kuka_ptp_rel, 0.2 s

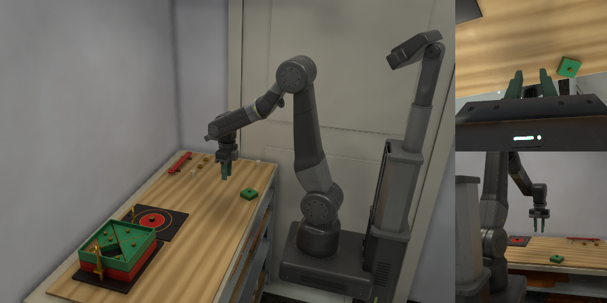R joints 12 24 98 1 58 -5, 445 -146 164, 1 1 -100, -13 -99 -1, 30. Torso joints 447. Base. Camera 36 1104 896, 28 -86 -43, -95 -31 0

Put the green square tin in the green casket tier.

PTP_REL {A1 6.40, A2 1.80, A3 2.90, A4 -0.10, A5 -4.81, A6 4.15}
